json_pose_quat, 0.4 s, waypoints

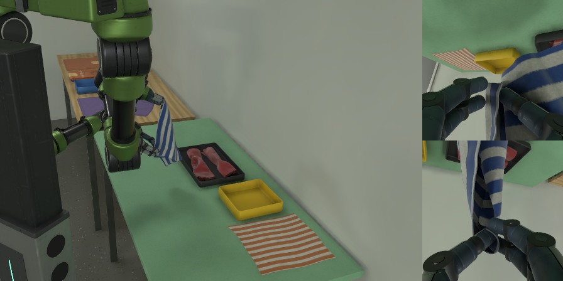R 558 21 413, 84 -11 -53, 13 99 0, 0, tips 0 -5 146, 12 4 148, -12 3 147. L 525 22 213, 21 -79 -57, 95 31 -8, 13, tips 0 15 145, 12 -14 147, -12 -15 146. Base. Camera -763 -940 1014, 79 44 -43, 50 -87 3
{"right": {"position": [0.558, 0.021, 0.413], "rotation": [0.483, 0.059, 0.873, -0.031], "gripper": 0.000, "thumb": [0.000, -0.005, 0.146], "index": [0.012, 0.004, 0.148], "middle": [-0.012, 0.003, 0.147]}, "left": {"position": [0.525, 0.022, 0.213], "rotation": [0.353, 0.507, 0.727, -0.299], "gripper": 0.013, "thumb": [0.000, 0.015, 0.145], "index": [0.012, -0.014, 0.147], "middle": [-0.012, -0.015, 0.146]}, "base": [0.000, 0.000, 0.000]}

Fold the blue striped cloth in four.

{"right": {"thumb": [0.000, 0.013, 0.136], "index": [0.012, -0.012, 0.140], "middle": [-0.012, -0.011, 0.140]}, "left": {"position": [0.526, 0.019, 0.213], "rotation": [0.353, 0.506, 0.728, -0.299], "gripper": 0.001, "thumb": [0.000, 0.008, 0.143], "index": [0.012, -0.007, 0.145], "middle": [-0.012, -0.010, 0.145]}}
